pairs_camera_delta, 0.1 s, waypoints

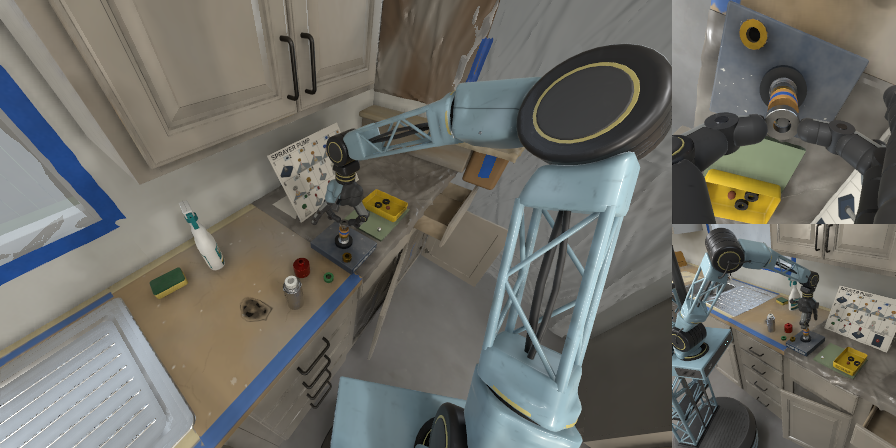R 27 -6 843, 0 72 70, -93 -26 27, 25, tips 0 -27 158, 30 99 175, 0 22 160, -30 99 175. Base. Head 10 44. Camera 1640, 0 -72 -70

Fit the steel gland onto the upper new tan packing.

position x=+0 y=+5 z=+5 rotation rx=+0.1 ry=+0.2 rz=+0.9 grip=-15 thumb thumb_x=+0 thumb_y=+7 thumb_z=-3 index index_x=+0 index_y=+0 index_z=+0 middle middle_x=+0 middle_y=-10 middle_z=-5 ring ring_x=+0 ring_y=+0 ring_z=+0 | base forward=-1 left=+0 turn_left=+0.0
